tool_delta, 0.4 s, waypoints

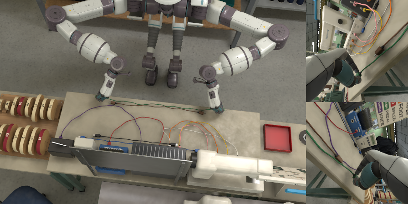R -304 1709 833, -58 81 0, -15 -11 -98, 2, tips 21 42 153, 24 74 154, 9 55 83. L 425 1708 753, 57 81 -12, 7 10 99, 2, tips 21 -41 153, 24 -74 155, 9 -54 83. Base. Camera 1757, 1 91 42, 100 -1 0

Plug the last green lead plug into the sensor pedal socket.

R481507486493501490498t501506499i501494499m500501498 L506494460507500509498t501493498i501507498m500499497 B500500500
